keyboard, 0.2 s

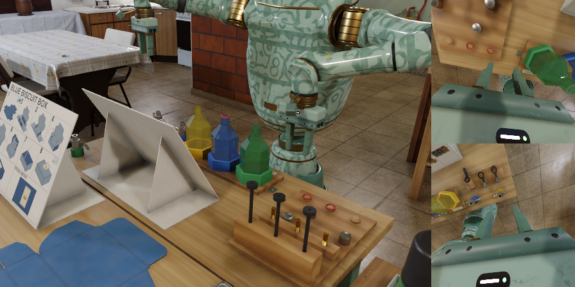R -254 282 1433, 0 100 -1, -64 1 77, 43. L 220 433 923, -1 100 0, -72 -1 69, 42. Base. Camera 590, 0 42 91, 100 -1 0

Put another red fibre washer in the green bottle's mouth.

L> d28 f26 s26
